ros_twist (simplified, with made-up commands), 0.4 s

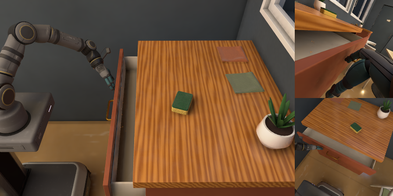R 462 262 77, 48 -8 -87, 22 -95 21, 81, tips 13 -11 103, 13 87 104, 3 90 105. Camera 624 -684 916, 0 71 -71, 100 -1 0

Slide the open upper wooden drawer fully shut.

twist: {linear: {x: 0.147, y: -0.004, z: -0.014}, angular: {x: -0.16, y: -0.36, z: 0.46}}
gripper: {position: 0.081}
thumb: {thumb_x: 0.000, thumb_y: 0.000, thumb_z: 0.000}
index: {index_x: 0.005, index_y: 0.003, index_z: -0.002}
middle: {middle_x: 0.000, middle_y: 0.000, middle_z: 0.000}
